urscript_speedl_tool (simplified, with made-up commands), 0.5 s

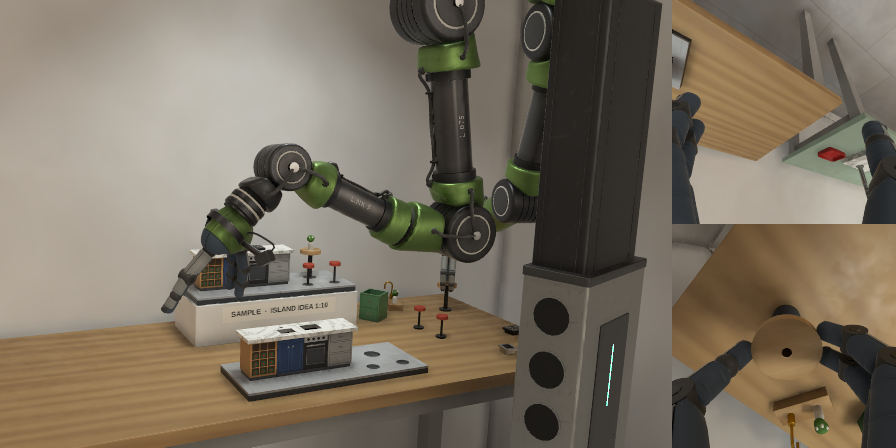R 342 499 2030, 0 100 0, -18 1 -98, 50, tips 0 -33 145, 12 34 147, -12 34 147. L -193 306 1106, -35 91 22, -54 0 -84, 126, tips 0 75 145, 12 -74 147, -12 -74 147. Base. Camera 580, 1 17 99, 100 -4 0

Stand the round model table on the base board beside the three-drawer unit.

right: speedl(in_tool([-0.005, 0.018, -0.049, 0.00, 0.00, 0.00]), a=5)
right: rq_move(193)
right: set_thumb([0.000, 0.023, -0.005])
right: set_index([0.000, -0.016, -0.004])
right: set_middle([0.000, -0.016, -0.004])
left: speedl(in_tool([0.000, 0.000, 0.000, 0.00, 0.00, 0.00]), a=5)
left: rq_move(0)
left: set_thumb([0.000, 0.000, 0.000])
left: set_index([0.000, 0.000, 0.000])
left: set_middle([0.000, 0.000, 0.000])
set_base([0.000, 0.000, 0.000])
